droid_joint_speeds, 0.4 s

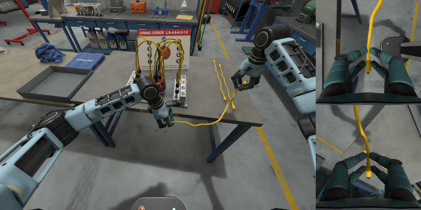R joints 72 45 -47 68 59 -109 -25, 580 -396 216, 8 -10 -99, 80 60 0, 3, tips 18 -11 130, 19 9 129, -19 12 131, -19 -13 131. L joints 63 20 -70 94 75 -80 63, 447 -51 107, -3 -39 -92, -100 9 0, 4, tips 18 10 129, 19 -9 129, -19 -12 130, -19 13 130. Torso joints 752. Base. Head 0 49. Camera 133 -2 589, 66 0 -75, 0 -100 0

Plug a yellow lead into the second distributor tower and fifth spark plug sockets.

[0.06, -0.31, 0.13, -0.54, 0.12, -0.06, 0.39, 1.00, 0.000, 0.000, 0.000, 0.000, 0.000, 0.000, 0.000, 0.000, 0.000, 0.000, 0.000, 0.000, -0.19, 0.27, 0.25, 0.03, 0.13, 0.30, -0.11, 1.00, 0.000, 0.000, 0.000, 0.000, 0.000, 0.000, 0.000, 0.000, 0.000, 0.000, 0.000, 0.000, 0.000, 0.000, 0.000, 0.000, 0.00, 0.00]
